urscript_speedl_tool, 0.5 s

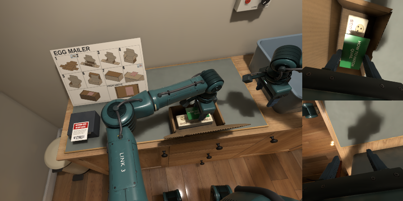R 409 548 342, 24 97 2, -14 1 99, 72. L 157 605 311, 0 100 1, -14 -1 99, 56. Base. Camera 718, -7 85 53, 100 8 0

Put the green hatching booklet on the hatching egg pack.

speedl(in_tool([0.000, 0.000, 0.000, 0.00, 0.00, 0.00]), a=5) # right
rq_move(88) # right
speedl(in_tool([0.000, 0.003, 0.066, 0.00, 0.00, 0.00]), a=5) # left
rq_move(132) # left
set_base([0.000, 0.000, 0.000])
